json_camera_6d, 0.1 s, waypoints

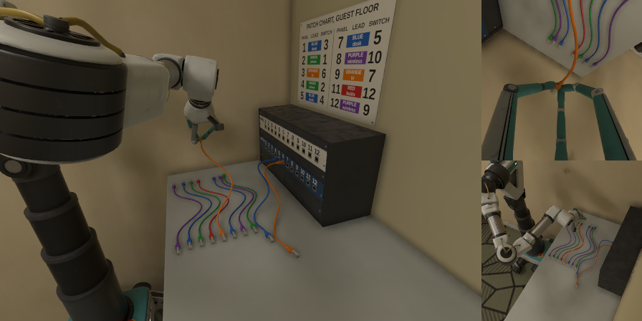R -149 -77 789, -20 41 89, -94 17 -29, 6, tips 0 -20 198, 4 2 199, -4 1 199. Base. Camera 1262, -6 -92 -40
{"arm": {"position": [-0.149, -0.077, 0.789], "rotation": [0.272, 0.897, -0.348, -0.941, 0.172, -0.292], "gripper": 0.006, "thumb": [0.000, -0.020, 0.198], "index": [0.004, 0.002, 0.199], "middle": [-0.004, 0.001, 0.199]}, "base": [0.000, 0.000, 0.000]}

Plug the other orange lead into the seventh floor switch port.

{"arm": {"position": [-0.132, -0.129, 0.716], "rotation": [0.242, 0.933, -0.265, -0.949, 0.171, -0.264], "gripper": 0.015, "thumb": [0.000, -0.009, 0.195], "index": [-0.014, -0.008, 0.192], "middle": [0.013, -0.007, 0.191]}, "base": [0.000, 0.001, 0.000]}
